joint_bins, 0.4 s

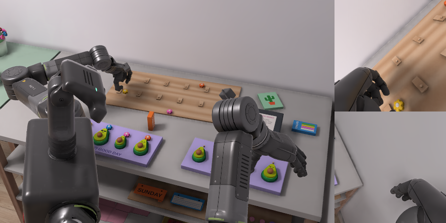R joints 122 40 -69 97 -100 103 -126, 518 -176 328, 0 0 -100, 100 0 0, 96, tips 15 -12 123, 21 106 124, 4 106 125, -13 107 122, -28 104 102. L joints 108 125 -96 115 61 -65 45, 259 644 39, 0 -1 -100, -64 -77 1, 16, tips 18 -25 106, 17 -69 108, 6 -43 74, -10 -40 66, -21 -39 60. Torso joints 180. Base. Camera 173 -760 1034, 14 76 -63, 98 -21 -3

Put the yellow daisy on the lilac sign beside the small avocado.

128 128 128 128 128 128 128 255 128 128 128 128 128 128 128 128 128 128 128 128 128 128 128 127 128 124 128 126 131 130 42 128 128 128 128 128 128 128 128 128 128 128 128 128 128 128 128 128 128 128
